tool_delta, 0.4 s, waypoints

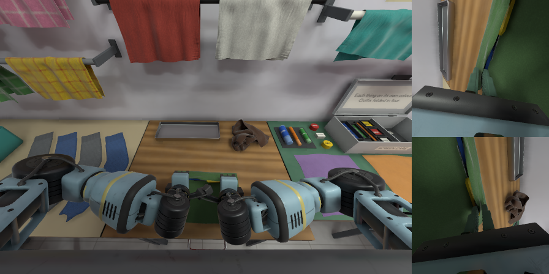R 70 500 226, 3 67 74, 2 -74 67, 10. L -78 497 237, 0 67 74, -1 74 -67, 10. Base. Head 0 48. Camera 1310, 0 74 67, 100 0 0

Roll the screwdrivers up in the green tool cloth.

R500498498500500500503 L500502499500500500503
